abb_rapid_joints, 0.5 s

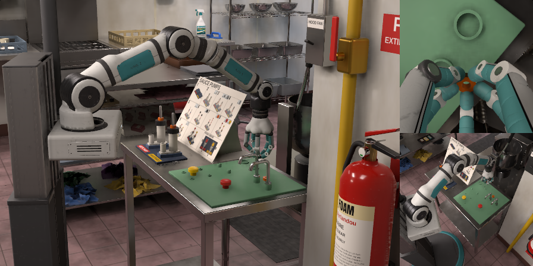R joints -26 61 64 0 55 27, 676 302 57, 0 0 -100, 100 -1 0, 19, tips 0 -17 146, 16 -5 146, 10 14 144, -10 15 145, -17 -6 145. Torso joints 744. Base. Camera 297 -1760 756, 7 96 -28, 100 -7 0
MoveAbsJ [-26.1,61.0,63.7,0.1,55.1,26.7], vmax, fine, tool0;
g_MoveTo 18.5;
Set_thumb [0.0,-16.6,145.7];
Set_index [16.1,-5.0,145.5];
Set_middle [9.9,14.3,144.4];
Set_ring [-10.0,14.7,145.5];
Set_little [-16.7,-5.5,144.8];
Set_torso [744.4];
Set_base [0.0,0.0,0.0];

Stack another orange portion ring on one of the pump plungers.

MoveAbsJ [-32.3,44.8,79.4,0.2,55.7,26.4], vmax, fine, tool0;
g_MoveTo 3.8;
Set_thumb [0.0,-7.6,141.1];
Set_index [2.6,-0.6,138.2];
Set_middle [3.5,4.9,138.4];
Set_ring [-2.1,3.3,138.3];
Set_little [-5.9,-1.6,138.9];
Set_base [-0.1,-0.1,0.0];
